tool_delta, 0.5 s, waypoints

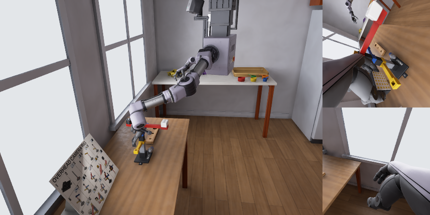R 153 598 2171, -13 88 -45, -96 0 28, 48, tips 15 16 124, 23 78 126, 5 79 125, -11 40 66, -27 38 59. L -184 686 1176, -41 91 9, -23 -1 -97, 52, tips 14 -12 124, 23 -79 126, 5 -79 125, -12 -43 55, -28 -40 51. Base. Camera 897, -2 38 92, 100 5 0

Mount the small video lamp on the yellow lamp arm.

R500500500499500501501t500500500i501500500r500500499l500500500 L503500509499501500485t502473495i499513498m500512497r500501501l500500500 B500500500
